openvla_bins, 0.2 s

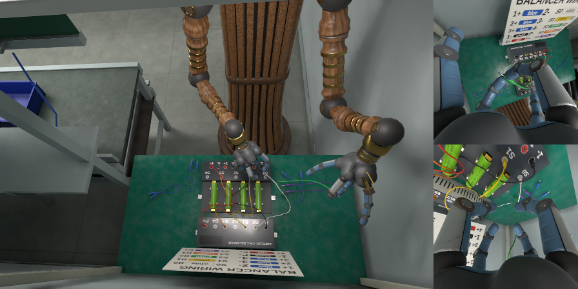R 188 122 1285, 42 66 62, 90 -20 -40, 60, tips 0 -40 179, 40 0 179, 0 40 179, -39 0 178. L 412 177 931, -26 75 61, -78 20 -59, 4, tips 0 12 162, 116 0 177, 1 -13 162, -116 0 177. Base. Camera 1466, -10 -39 -92

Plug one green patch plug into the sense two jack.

128 128 128 128 128 128 79 128 128 128 128 128 128 128 128 128 128 128 128 128 127 126 121 148 145 0 128 128 128 128 128 128 128 128 128 128 128 128 128 128 128
